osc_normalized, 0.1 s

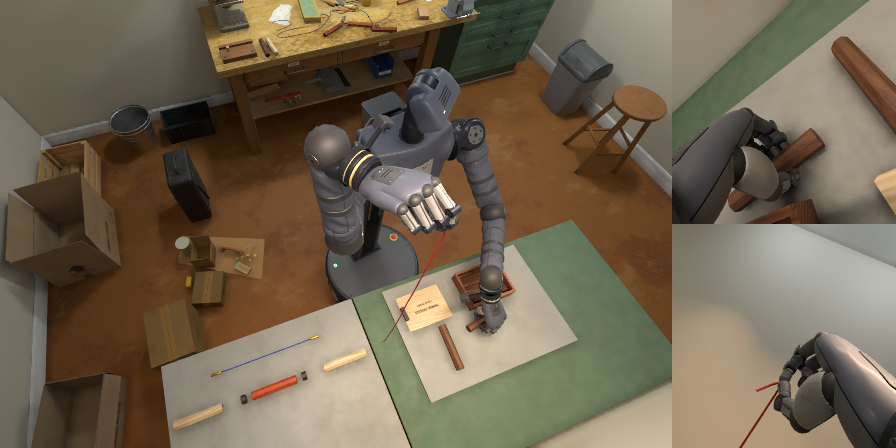R 498 -320 1704, 77 28 -57, 54 20 82, 0, tips 17 41 107, 19 51 108, 6 45 63, -10 43 56, -22 42 51. L 582 38 870, -10 1 -99, -99 7 10, 22, tips 16 -30 124, 20 -67 125, 4 -66 125, -13 -63 122, -27 -64 109. Base. Camera 647 -580 2170, -44 23 -87, 47 88 0

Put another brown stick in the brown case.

[0.000, 0.000, 0.000, 0.000, 0.000, 0.000, 1.00, 0.000, 0.000, 0.000, 0.000, 0.000, 0.000, 0.000, 0.000, 0.000, 0.000, 0.000, 0.000, 0.000, 0.000, 0.000, 0.000, 0.000, 0.000, 0.000, 0.000, 0.000, 0.87, 0.000, 0.000, 0.000, 0.000, 0.000, 0.000, 0.000, 0.000, 0.000, 0.000, 0.000, 0.000, 0.000, 0.000, 0.000, 0.000, 0.000, 0.000]
